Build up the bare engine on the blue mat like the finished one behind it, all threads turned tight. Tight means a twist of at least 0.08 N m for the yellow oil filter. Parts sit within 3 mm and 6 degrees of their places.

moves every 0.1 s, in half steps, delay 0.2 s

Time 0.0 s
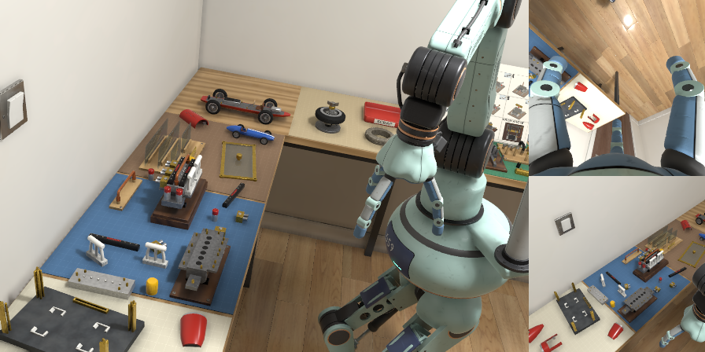C532 R573628431501600501521500402142t500418647i571541647m429541647e617547505

hold
B505500500
B516500500
B531499500
B545499500
B554499501
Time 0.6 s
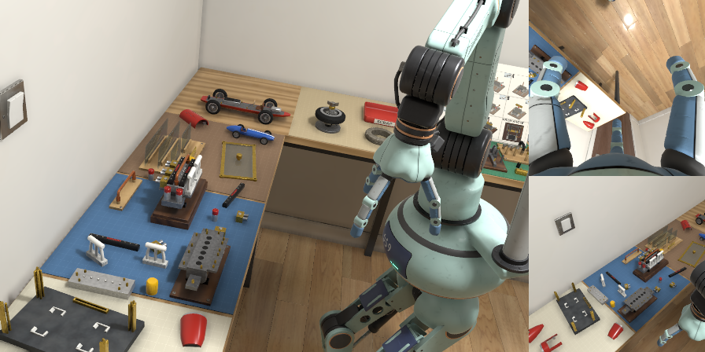C532 R567628430500600500521500402142t500418647i571541647m429541647e610547504

B558498501
B555498501
B547499500
B534499500
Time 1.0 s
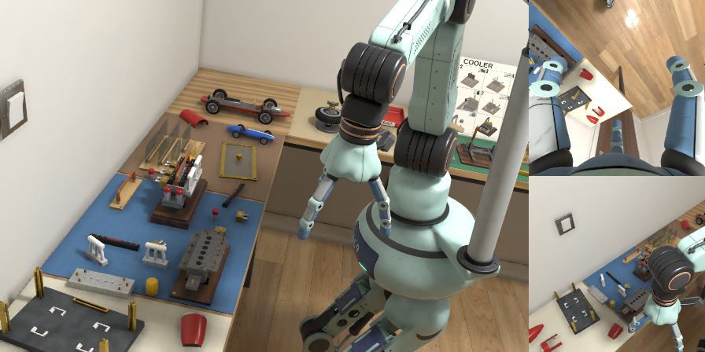C532 R543628426501600501521500402142t500418647i571541647m429541647e587547499

B518500500
hold
hold
hold
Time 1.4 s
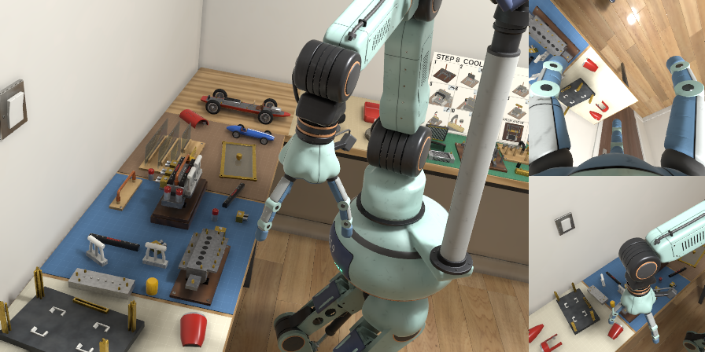C532 R533628424501600501521500402142t500418647i571541647m429541647e577547497

hold
hold
hold
hold
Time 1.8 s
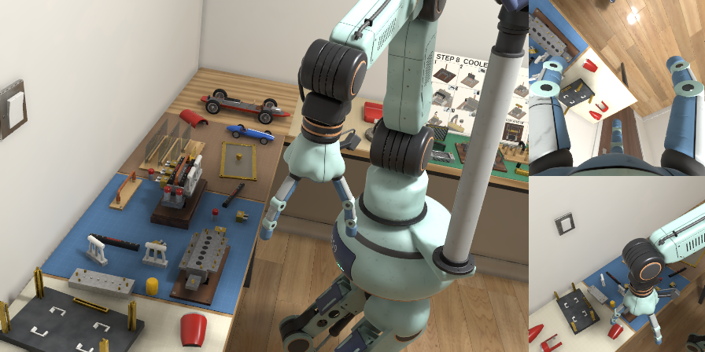C532 R534628424501600500521500402142t500418647i571541647m429541647e578547498

R492500506500498500500t500505500i495497500m505497500
R476502513500496500500t500512500i490494500m510494500
R455520525500494500500i490494500m510494500
R439540534500490500500t500509499i491495499m509495499
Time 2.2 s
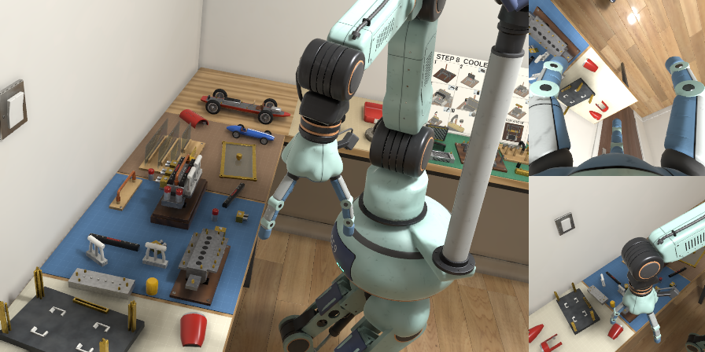C532 R532628425501600500522500403136t500424647i566538647m434538647e578548498

R431552539500488500500t500506500i491495500m509495500
R426556542499488502500t500506500i490495500m510495500
R423554543501488503500t500506500i490494500m510494500
R423556543501488503500t500507500i490494500m510494500
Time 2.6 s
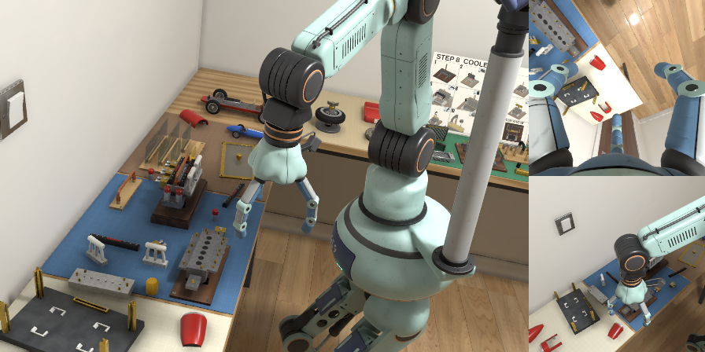C532 R517639434501600500530500405111t500434647i554531647m446531647e572549496

R423556543499488502500t500507500i490494500m510494500
R423554543499486502500t500508500i490494500m510494500
R423556543502486501500t500508500i490494500m510494500
R423556543502488501500t500509500i490494500m510494500
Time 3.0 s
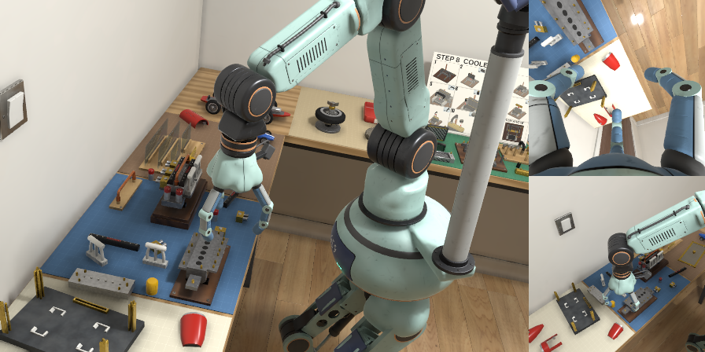C532 R501651443501600500539499408087t500443647i542524647m458524647e563553494

R423556543499488502500t500509500i489494500m511494500
R423556543499488502500t500511500i489494500m511494500
R426556542501488503500t500512500i489494500m511494500
R429560539501488503500t500512500i495497500m505497500
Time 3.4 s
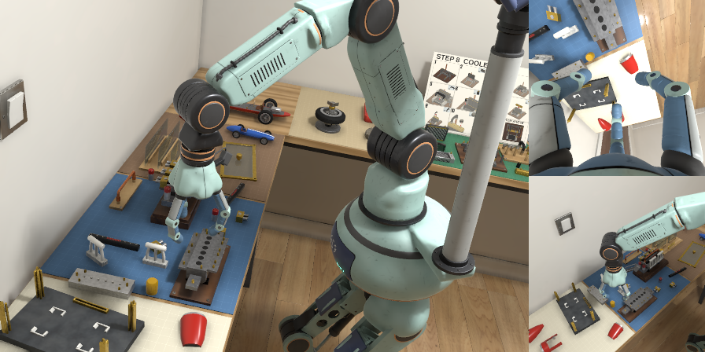C532 R484663453501600500548499412061t500454647i530517647m470517647e551560492

R439570534499488502500t500512500i495497500m505497500
R450584527499488502500t500512500
R469594517501492503500t500506498i489494496m511494496
R487596506501496503500t500504500i499499500m501499500
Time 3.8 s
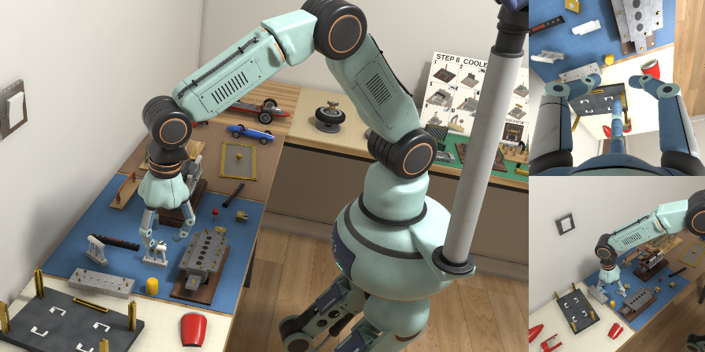C532 R471679460501600500556499417040t500470647i523513647m477513647e539570491

R497586501t500507497i492495496m508495496
R500568500t500515495i486492492m514492492
R501544498t500500501i504502501m496502501
R501526498
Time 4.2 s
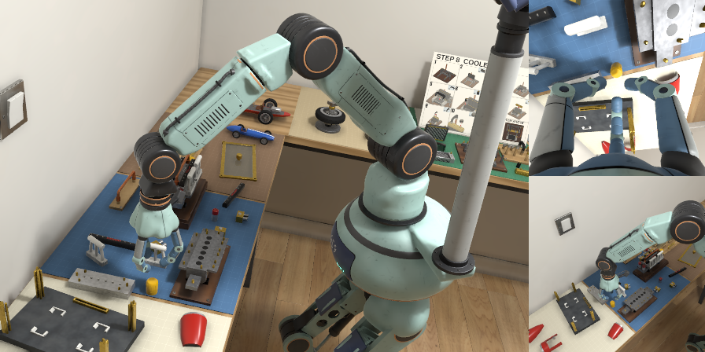C532 R469697461500600500557500418019t500479644i514508643m486508643e532579489

R502510501
R502506501i505503502m495503502
R500502500
hold
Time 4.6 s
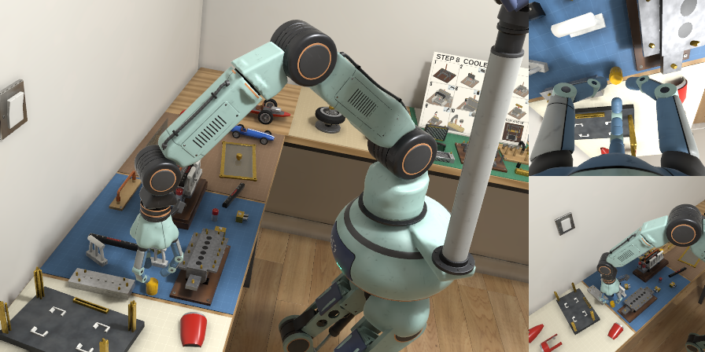C532 R469700461500600500557500418034t500475647i521512646m479512646e531580488

hold
R499508502
R499518504
R499528504
R499532502
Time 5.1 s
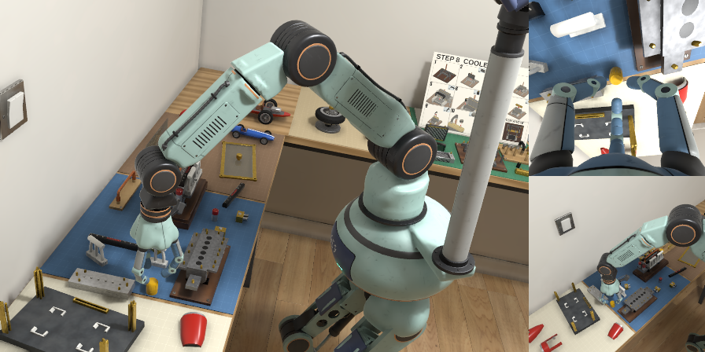C532 R469702462500600500557500418035t500474647i522512646m478512646e530582488

R500530500
R500518500
R500510500
hold
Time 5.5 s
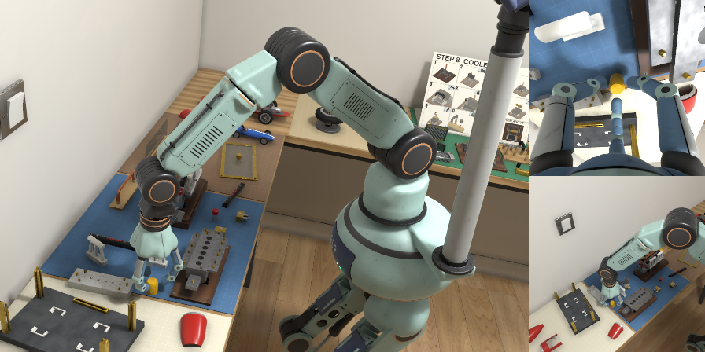C532 R469708462500600500557500418035t500474647i522512646m478512646e528585487

R500500500
Rt500505500i496498500m504498500
hold
Rt500505500i496498500m504498500
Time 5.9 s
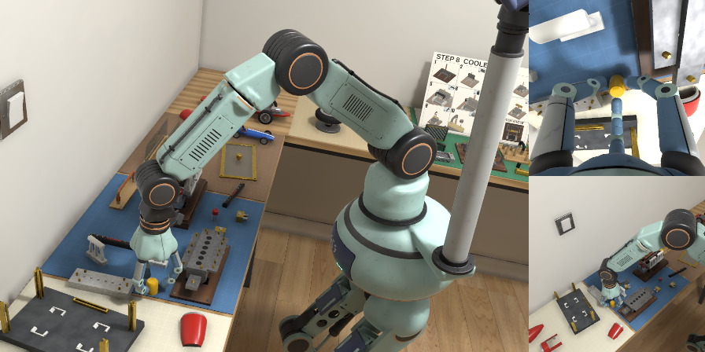C532 R469708462500600500557500418033t500475647i521512646m479512647e527585487

Rt500505500i496498500m504498500
Rt500505500i496498500m504498500
Rt500506500i496498500m504498500
Rt500502499i498499499m502499499
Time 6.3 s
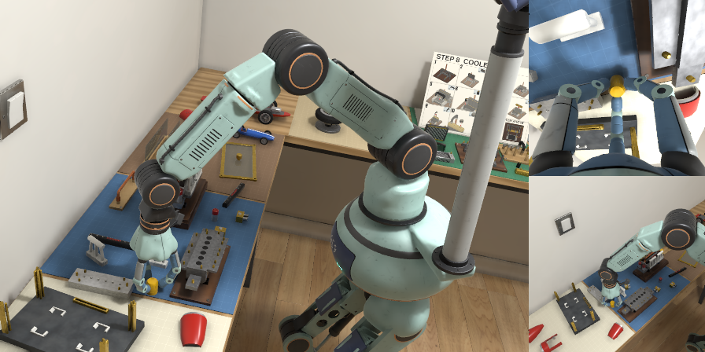C532 R469708462500600500557500418022t500482647i517510647m483510647e527585487

Rt500505497i493495496m507496496
Rt500509495i489492493m511493493
Rt500510495i487492493m512492493
hold
Rm511494495
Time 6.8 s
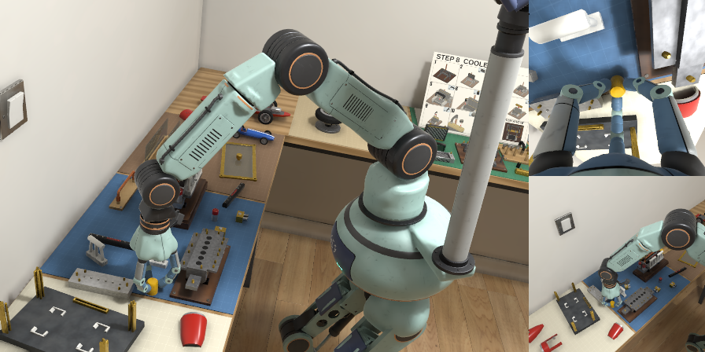C532 R469708462500600500557500418020t500483647i516509646m485509646e527585487

hold
hold
R500486500
R504470499
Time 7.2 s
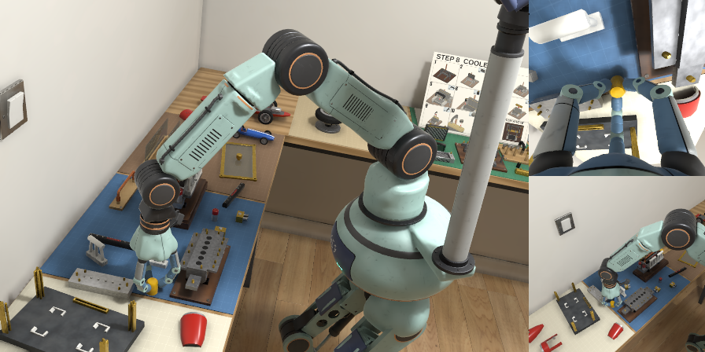C532 R469708462500600500557500418020t500483646i516509646m484509646e527585487

R520452498
R539438499
R565440497
R584452497
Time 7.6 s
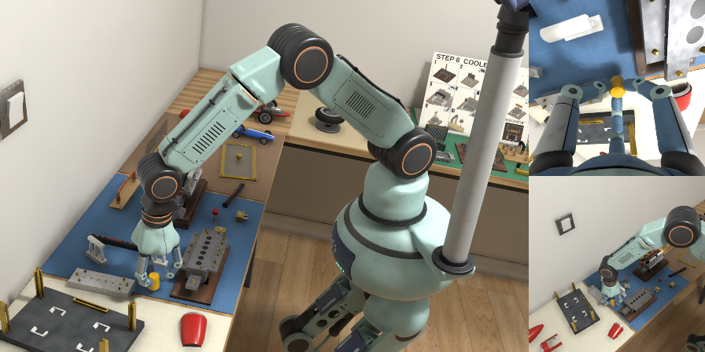C532 R471703462499600500557500418020t500483646i516509646m484509646e530581488

R580468496
R563482496
R537498498
R513510500
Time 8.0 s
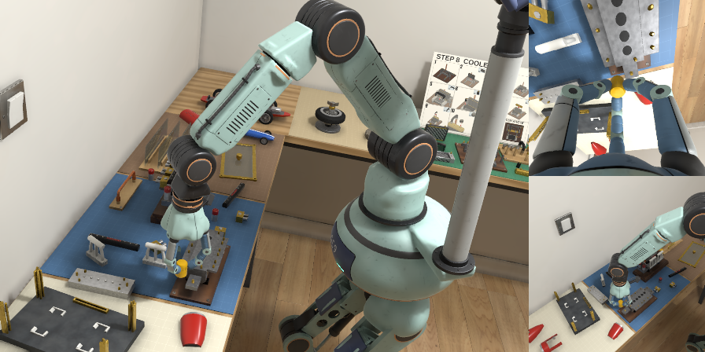C532 R488692461499600500557501418020t500483646i516509646m484509646e544566490

R502512501499498497500
R500508500
hold
hold
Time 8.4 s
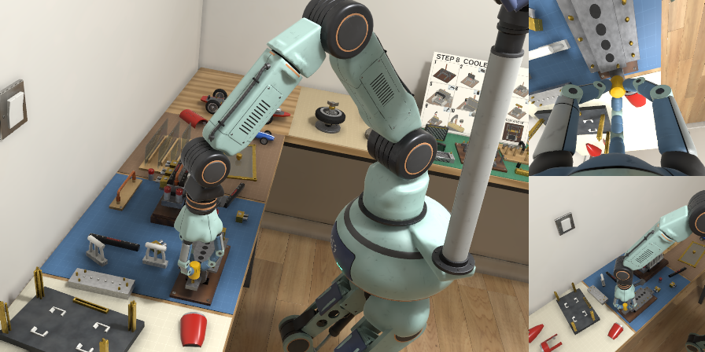C532 R491693461500600500558500418020t500483646i516509646m484509646e544566490

hold
R500506500
R501512498
R501512498
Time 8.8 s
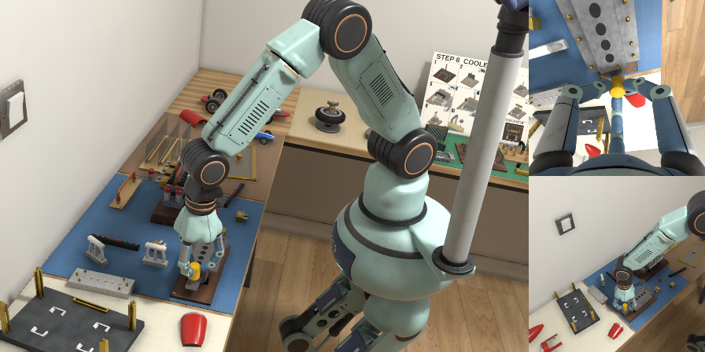C532 R491694461500600500558500418020t500483646i516509646m484509646e543567490

R500510500
R500508500
R500508500
hold
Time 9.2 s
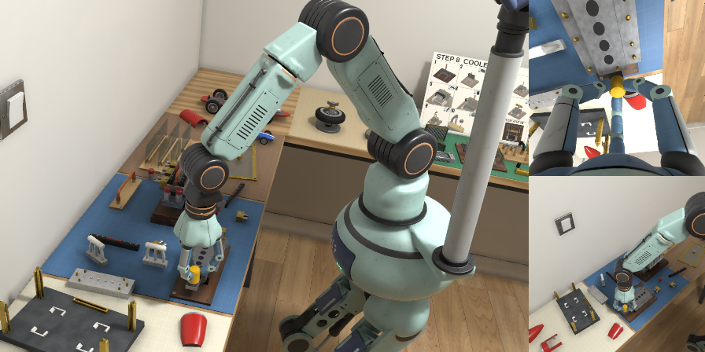C532 R491696461500600500558500418020t500483646i516509646m484509646e542568489

hold
hold
R502502501500544500500m513493494
R502502501500586500500
R502500501500602500500t500510495i487493493m513492493
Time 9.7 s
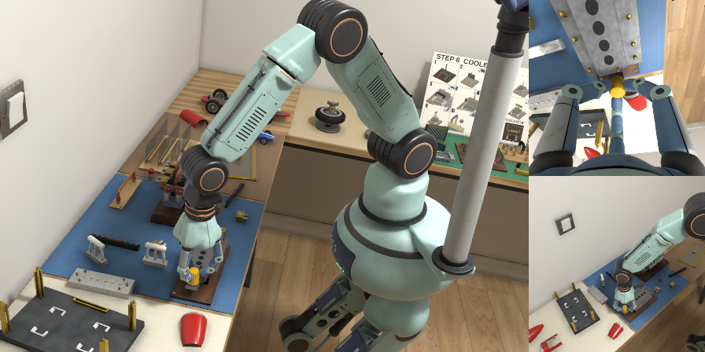C532 R491697460500600500555500417020t500483646i516509646m484509646e542568489

R500500500500602500500
R500500500498602499500
R500500500498602499500
R499500502498602499500
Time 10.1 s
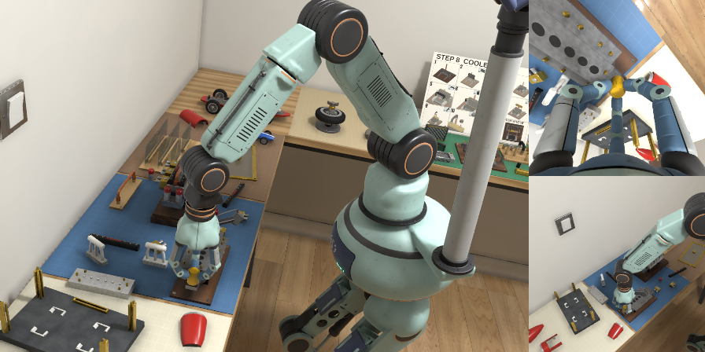C532 R491697460500600500483500401020t500483646i515509646m484509646e542568489

R500500500500604500500
R500500500500604500500
R500500500498602499500
R499500502498602499500
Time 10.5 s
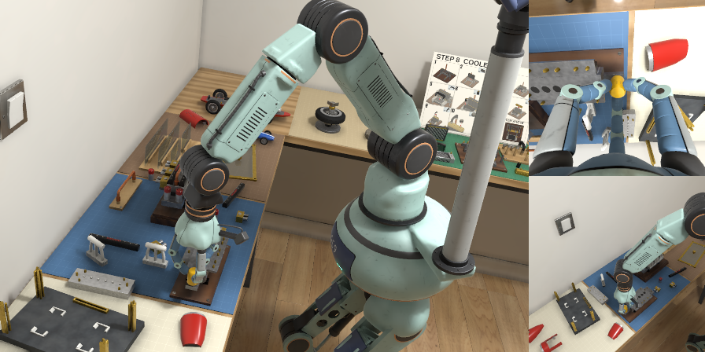C532 R491697460500600500419500441020t500483646i516510646m485509646e542568489

R499500502500602500500
R499500502500602500500
R499500502498602499500
R499500502498604499500
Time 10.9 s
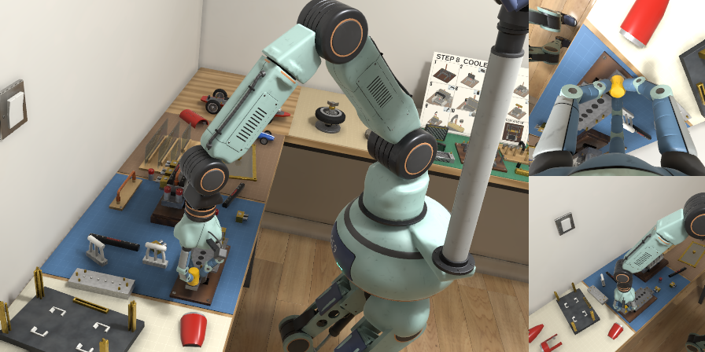C532 R491697460500600500401500512020t500483646i516509646m485509646e542568489

R499500502500604500500
R499500502500604500500
R499500502500602500500
R499500502500602500500
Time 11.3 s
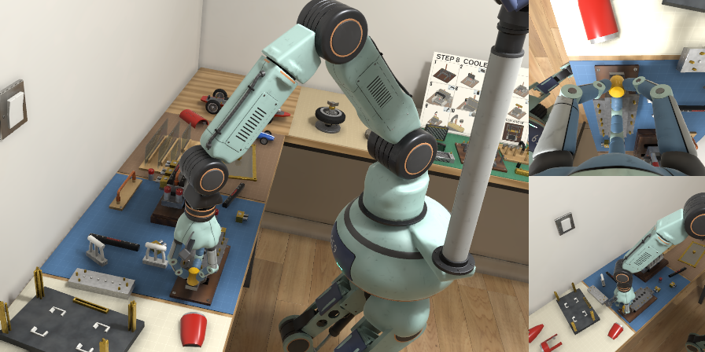C532 R491697460500600500437500578020t500482646i516509646m485509646e542568489

R499500502500604500500
R499500502500604500500
R499500502500604500500t500508497i489496495m509495495
R499500502500602500500t500503499i496499499m503498499
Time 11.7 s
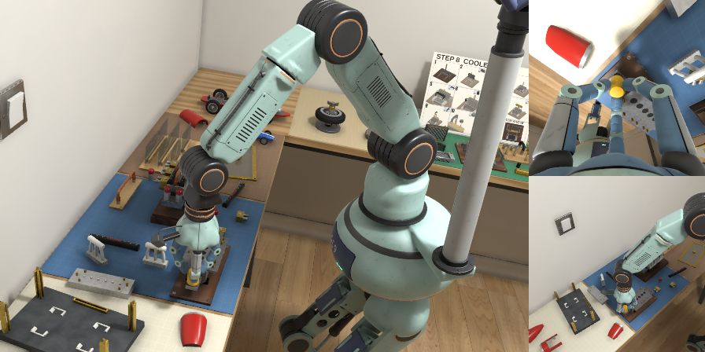C532 R491697460500600500509500600020t500482646i516508646m485508646e542569489

R501498503500596500500t500499500i501500500m499501500
R499494502500560500500t500497500i503501500m498502500
R499490502500516500500t500497500i503502500m498502500
R500492500500458500500
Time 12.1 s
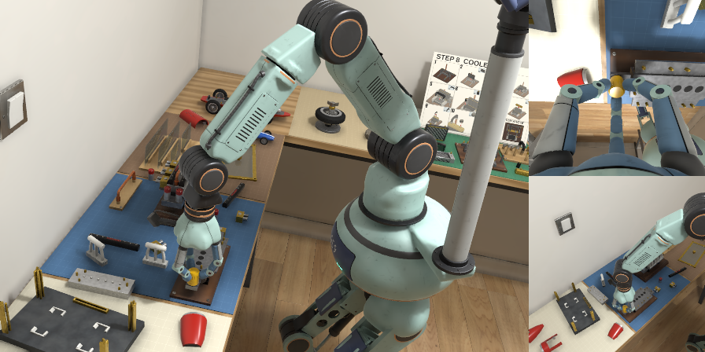C532 R491697460500600500567500574022t500481647i516509646m483509646e542568489

R500498500500412500500
R500500500500392500500t500499500i501501500m499501500
R500500500500390500500t500499500m499501500
R500500500500390500500t500499500i501501500
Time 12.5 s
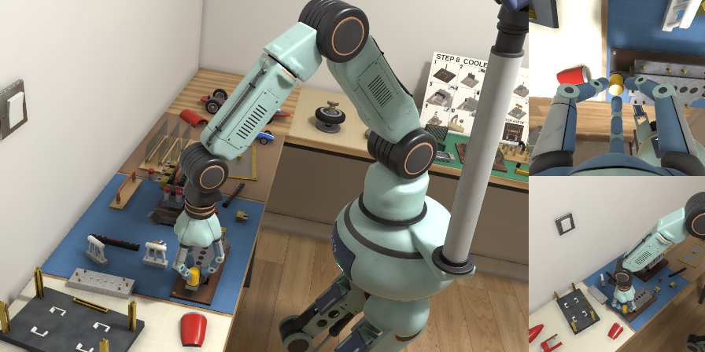C532 R491695461500600500539500592028t500478647i519511646m481511646e542568489

R500500500500390500500t500499500m499501500
R500500500500386500500
R500500500500388500500
R500500500499390502500
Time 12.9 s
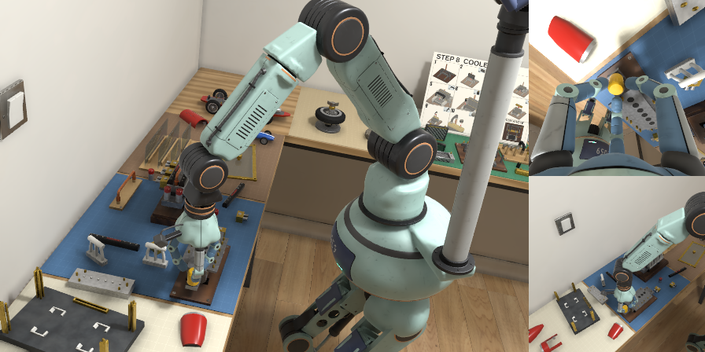C532 R491695461501600500458500591030t500477647i520512646m480512646e542568489

R500500500499390502500
R500500500502388501500
R498500499502390501500
R498500499502390501500
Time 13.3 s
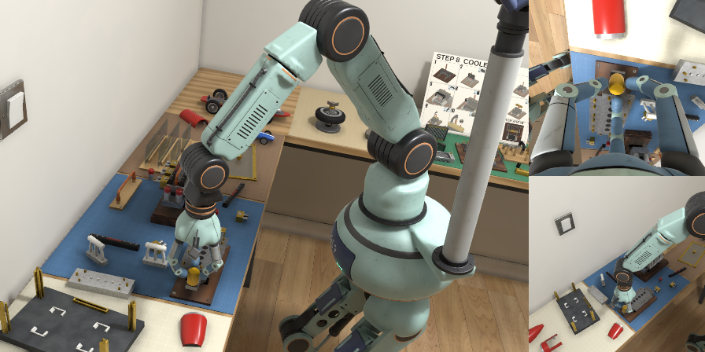C532 R491695461500600500405500530031t500477647i520512646m480512646e543568490

R500500500500388500500
R502500501501388498500
R500500500502388501500
R500500500502390501500
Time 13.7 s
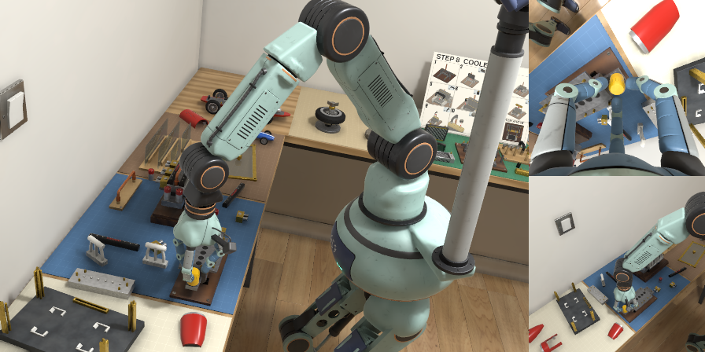C532 R491695461500600500413500450031t500477647i520512646m480512646e542568490

R500500500502390501500
R500500500500388500500
R500500500500388500500
R500500500502388501500
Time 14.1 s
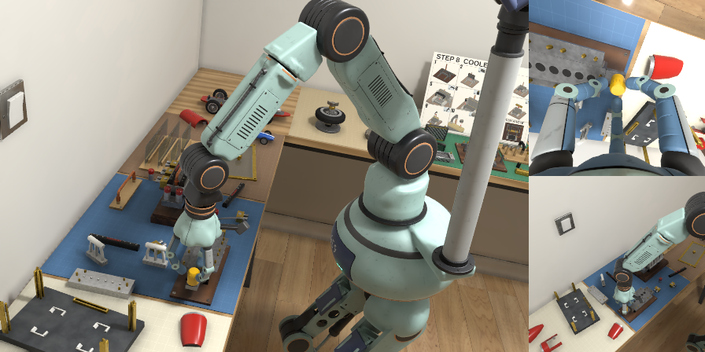C532 R491695461500600500478500403031t500477647i520512646m480512646e543568489

R500500500502386501500
R501500498500388500500
R500500500500388500500
R500500500502388501500
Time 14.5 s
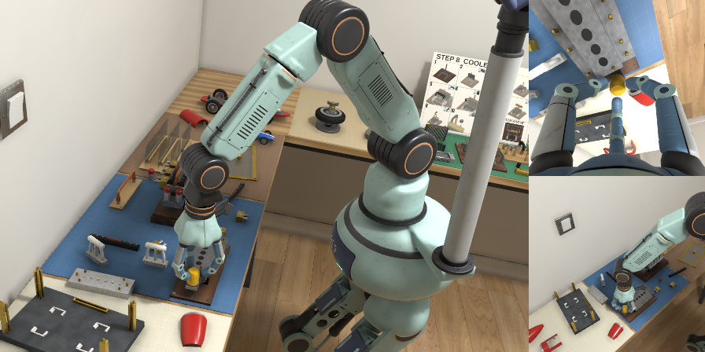C532 R491695461500600500557500418031t500477647i520512646m480512646e543568489

R500500500502388501500t500505500i496498500m504498500
R500500500500388500500
R500500500500396500500t500505500i496498500m504497500
R500504500500436500500t500505500i496498500m504497500
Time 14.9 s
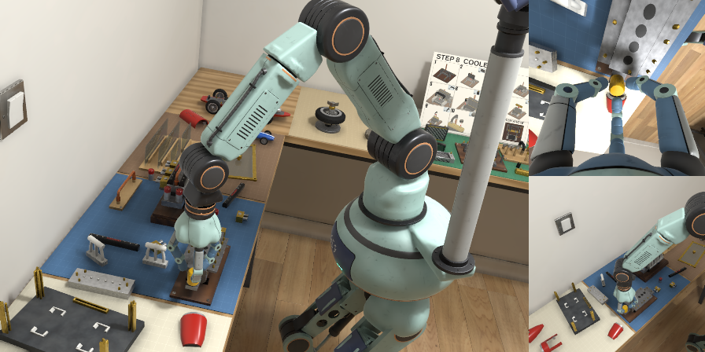C532 R491695460500600500599500487027t500479647i519511646m481511646e542568489

R500508500500476500500t500501500i496498500m499500500
Rt500502499i500499499m501500499
Rt500506497i495496497m507496497
Rt500510495i490494494m512493494
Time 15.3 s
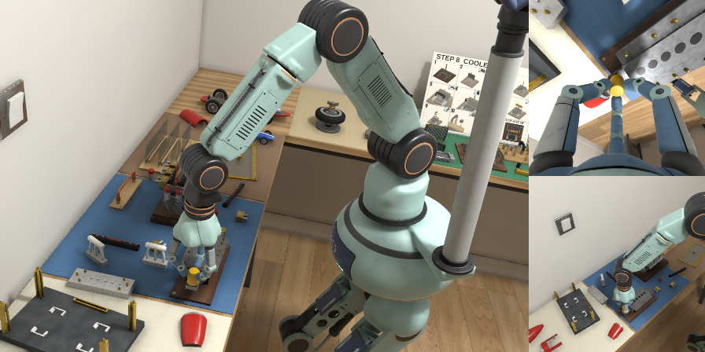C532 R491696460500600500596500527022t500481647i516510647m482510647e542568489

Rt500509496i491494495m511494495
hold
hold
R502502501
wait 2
R501500503500546500500t500510496i489493495m512493494
R501500503500592500500t500512495i487493494m514492493
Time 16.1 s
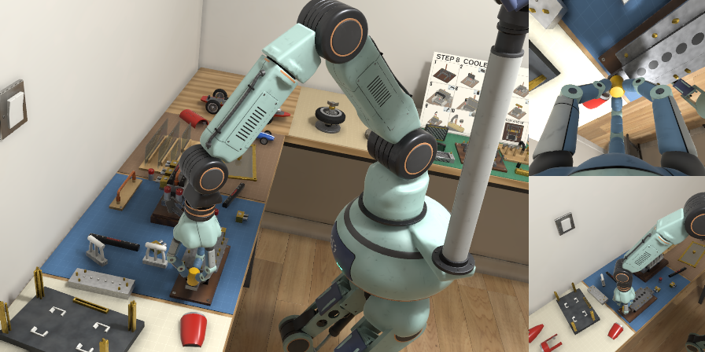C532 R491696460500600500597500526020t500482646i515509646m484509646e542568489

R502502501500610500500
R502502501500612500500
R502500501498612499500i488493494
R500500500498610499500
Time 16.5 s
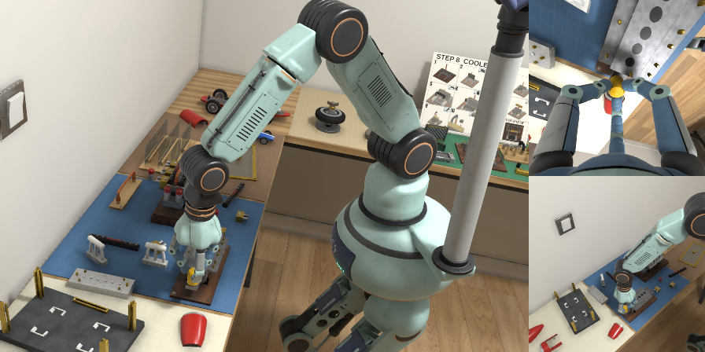C532 R491696461500600500589500454019t500483647i515509646m484509646e542568489

R500500500500612500500
R500500500500614500500
R500502500498612499500
R499500502498610499500
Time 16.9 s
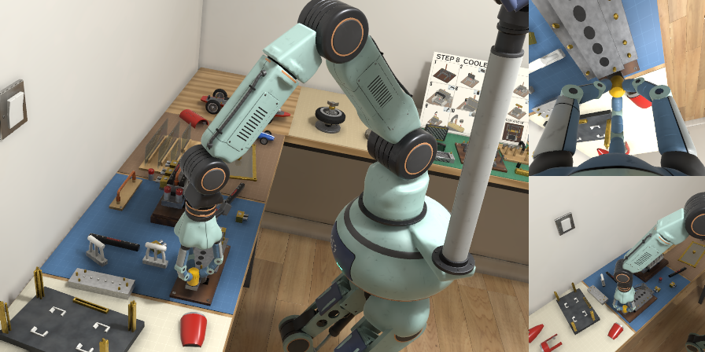C532 R491696461499600500526500403020t500483646i515509646m484510646e542568489

R499500502498610499500
R500500500498610499500t500510495m513489493
R500500500500612500500
R499500502500612500500
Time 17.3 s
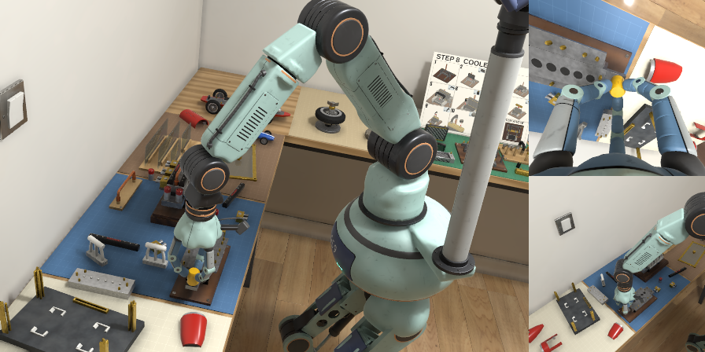C532 R491696461500600500447500415020t500483646i515509646m485510646e542568489

R499500502498610499500
R499500502498612499500i486493493m512490493
R499500502500612500500
R499500502500612500500
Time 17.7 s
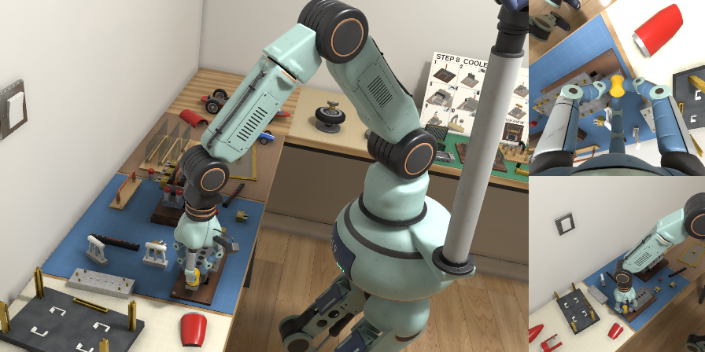C532 R491696460500600500402500482020t500483646i516509646m485510646e542568489

R499500502498612499500
R501500503498612499500
R501500503500612500500
R501500503500612500500
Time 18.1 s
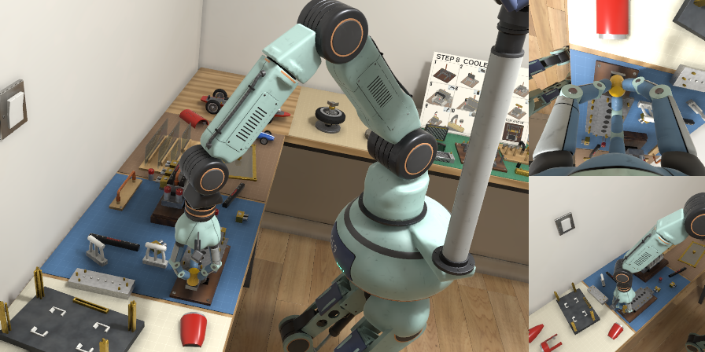C532 R491697460500600500421500561020t500482647i516508646m485509646e542568489

R501500503500612500500i485495493m511490493
R501500503500610500500
R501500503498612499500
R501500503498612499500t500509496i489496495m509493495
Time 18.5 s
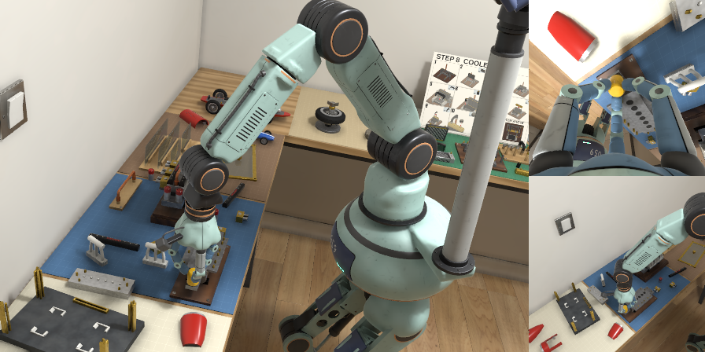C532 R491697460500600500492500600020t500482647i515508646m484508646e542568489

R501500503500610500500t500503499i497498499m503498499
R502500501500604500500t500499500i501500500m500501500
R502496501500566500500t500497500i503502500m498502500
R500494500500516500500t500496500i504503500m497502500
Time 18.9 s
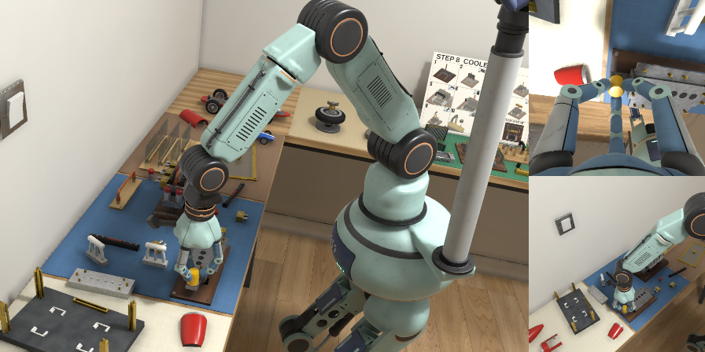C532 R491697461500600500567500575022t500480647i516508646m484509647e542568489

R500496500500458500500
R500498500500412500500m498501500
R500500500502392501500
R500500500502390501500m499501500
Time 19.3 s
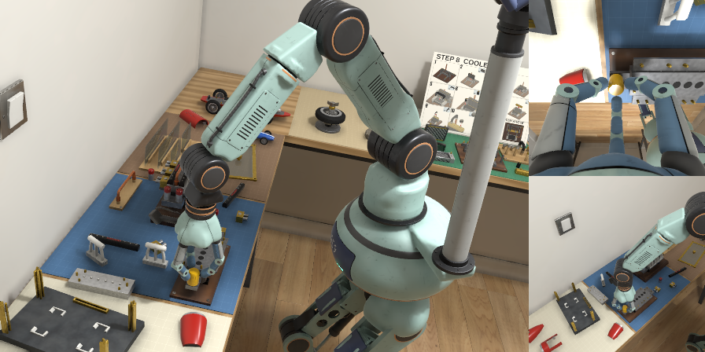C532 R491696461500600500548500588029t500477647i520511646m481511647e543568490

R500500500500388500500
R500500500500388500500
R500500500500388500500i500501500
R500500500502390501500
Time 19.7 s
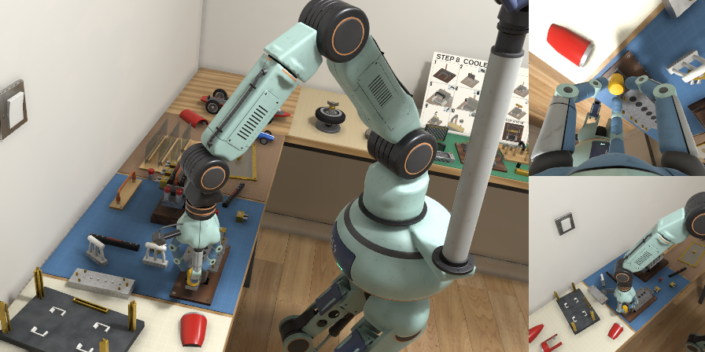C532 R491696461500600500468500595030t500477647i520511647m480512647e543568489

R500500500502390501500
R500500500500388500500
R500500500500388500500
R499500502502386501500
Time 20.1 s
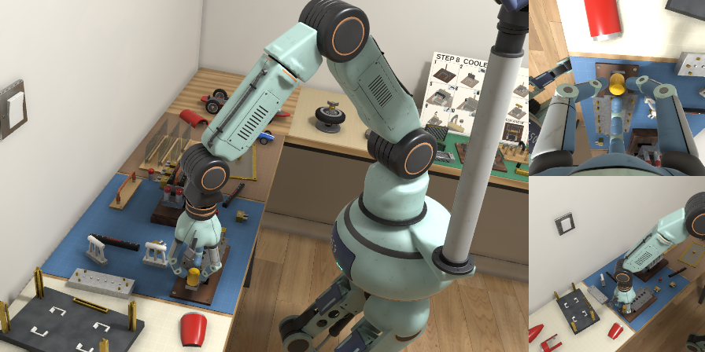C532 R491696461500600500409500541030t500477647i520512647m480512647e543568489

R500500500502388501500
R500500500500388500500
R498500499500390500500
R498500499502388501500
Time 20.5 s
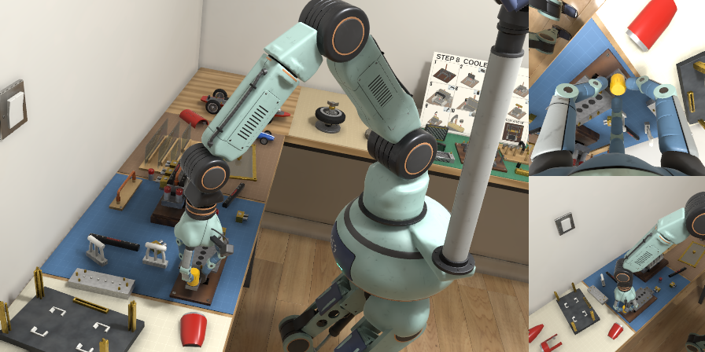C532 R491696461500600500409500459031t500477647i520512647m480512647e543568490

R500500500502390501500
R502500501502388501500
R500500500502388501500
R500500500502390501500
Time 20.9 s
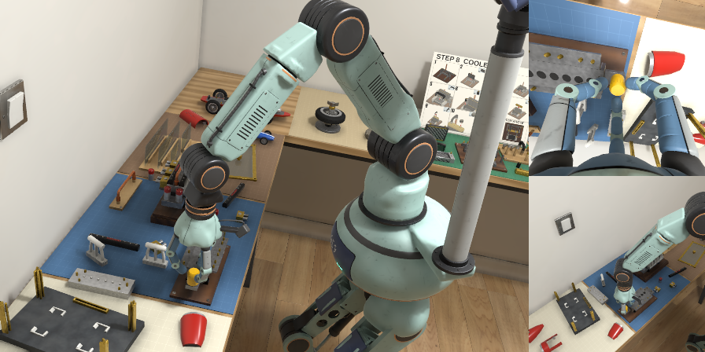C532 R491696461500600500469500405030t500477647i520512647m480512647e543568490

R500500500501388498500
R500500500501390498500
R500500500502390501500
R500500500501388503500
